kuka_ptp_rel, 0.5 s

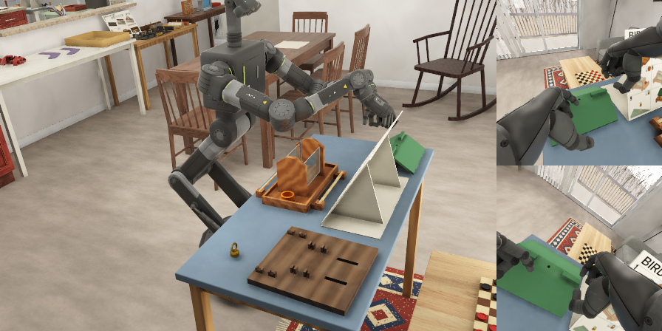R joints 72 6 -55 67 33 -80 49, 647 -5 156, -1 10 -100, 100 -1 -1, 15, tips 17 26 107, 17 68 108, 7 43 74, -10 40 66, -21 39 59. L joints 46 24 -27 90 51 -68 38, 594 102 133, -3 -59 -81, -100 5 0, 49, tips 15 -3 125, 15 -91 126, 6 -44 74, -10 -40 66, -21 -39 60. Torso joints 271. Base. Camera 1033 -1690 860, -46 77 -44, 88 48 -8

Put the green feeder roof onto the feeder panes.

R: PTP_REL {A1 -0.02, A2 -5.34, A3 -0.05, A4 -16.61, A5 -0.79, A6 11.69, A7 -5.01}
R: GRIP(15.3)
L: PTP_REL {A1 2.18, A2 0.25, A3 1.53, A4 -6.09, A5 3.32, A6 1.26, A7 -4.44}
L: GRIP(22.3)
L: SET_thumb({thumb_x 0.0, thumb_y -16.2, thumb_z -0.1})
L: SET_index({index_x 0.1, index_y 20.6, index_z 0.0})
